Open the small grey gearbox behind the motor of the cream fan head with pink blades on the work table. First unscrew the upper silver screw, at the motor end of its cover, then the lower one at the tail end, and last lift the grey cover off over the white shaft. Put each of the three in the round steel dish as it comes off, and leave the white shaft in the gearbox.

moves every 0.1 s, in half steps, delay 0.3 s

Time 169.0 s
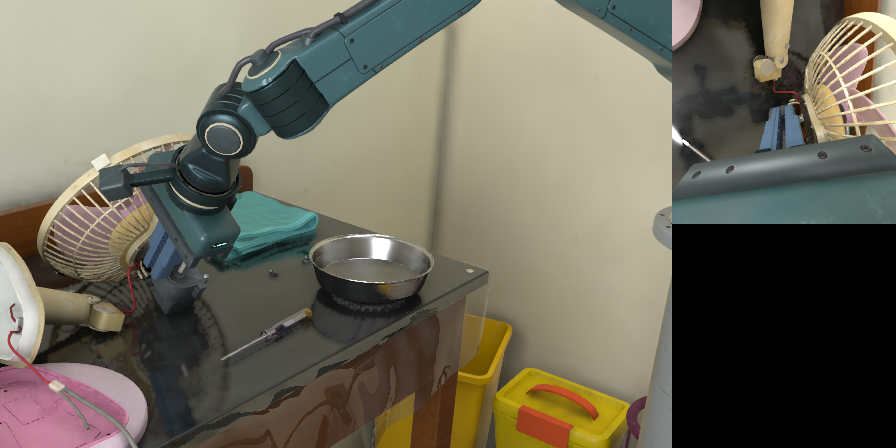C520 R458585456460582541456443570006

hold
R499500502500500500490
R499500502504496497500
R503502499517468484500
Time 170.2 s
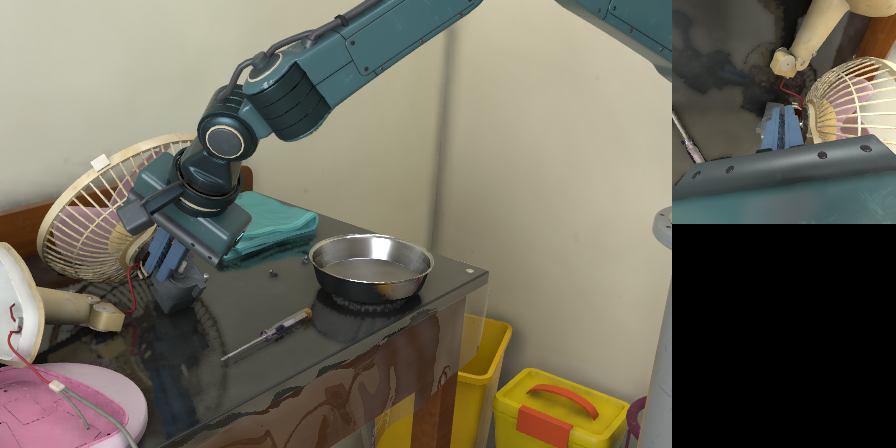C520 R459586456461582542417449523005

hold
R501500498500500500509
R500500500496506503500
R497498501483532516500
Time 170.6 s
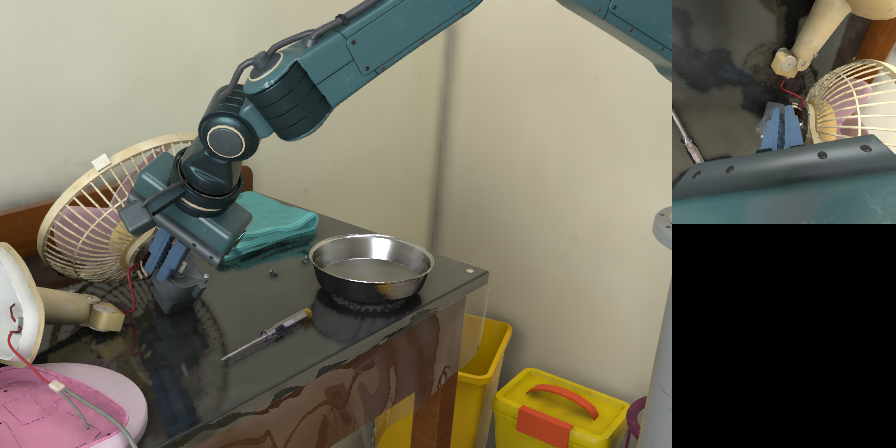C520 R459586456460582542417448523005

R496498503470562530500
R496496505463578540509
R497496505463578540509
R497498505477550524509
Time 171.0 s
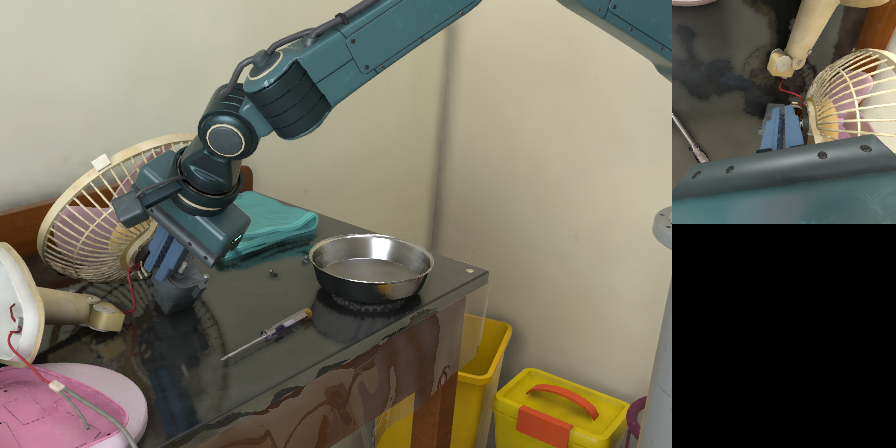C520 R458586456461582541437443553006

R498498504491518509500
hold
R502500501
hold
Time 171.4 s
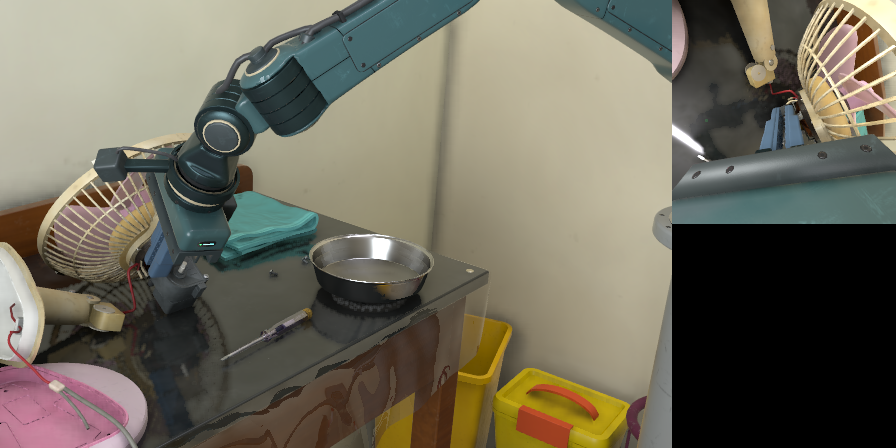C520 R458585456461582541464445575006

R502500501500500500490
hold
R500500500504496497500
R501502498517468484500
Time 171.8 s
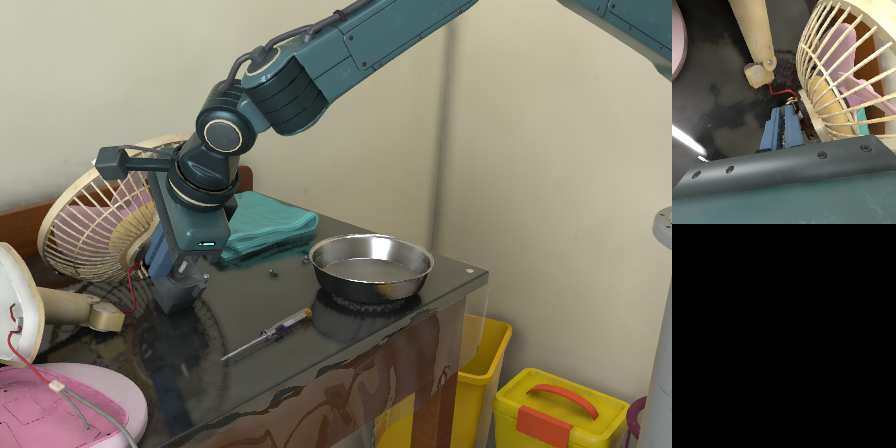C520 R458585457460582541464445575006

R502502496531438468500
R503504495537422460500
R504502495536426462500
R502502496523452476500
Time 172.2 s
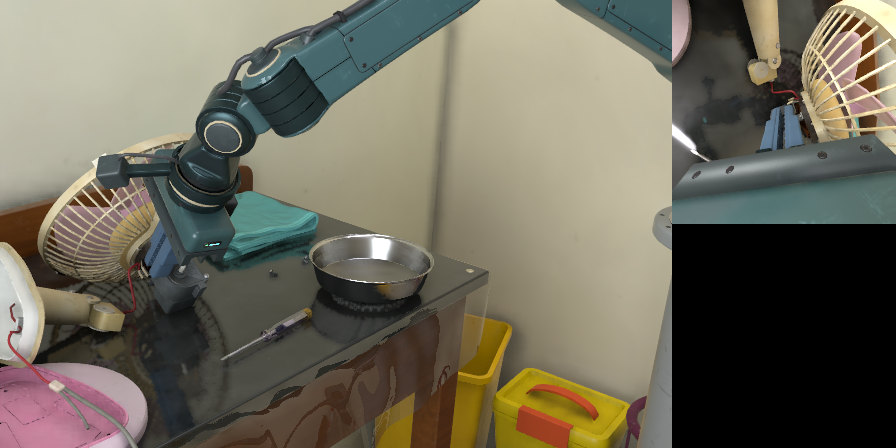C520 R458586456460582541443443559005

R501500498509480491500
R500500500501496498500
hold
R500500500500500500509
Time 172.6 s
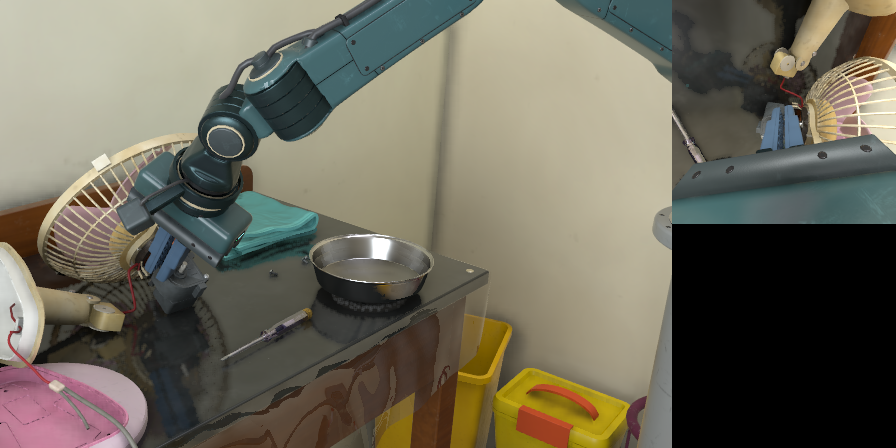C520 R459586456461582542418448524005

R500500500500500500500
R498500499496506503500
R497498501483532516509
R496498503472562531509
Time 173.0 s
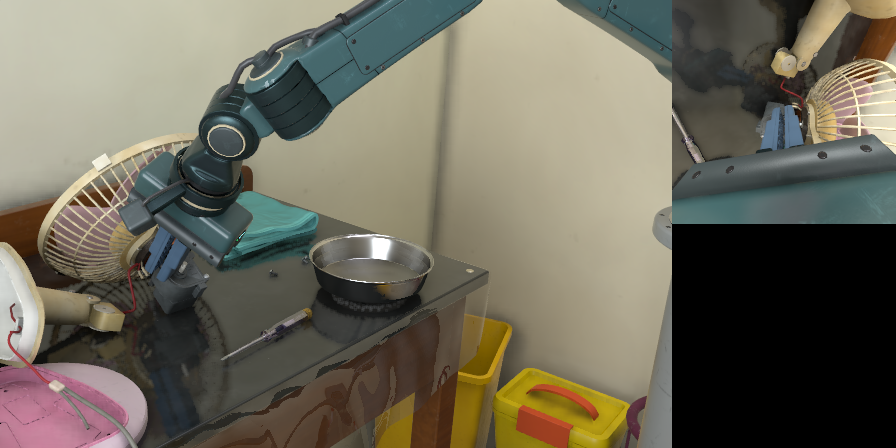C520 R459586456461582541418448523005

R497496505463578540509
R497496505464576538509
R498498504477548524509
R499498502491520509500
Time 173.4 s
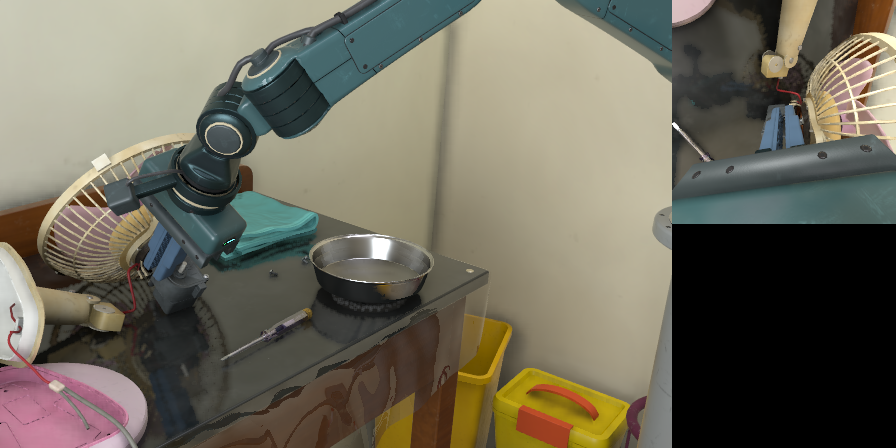C520 R458585456461582541443443559006

hold
hold
R500500500502500501490
R500500500504494497500
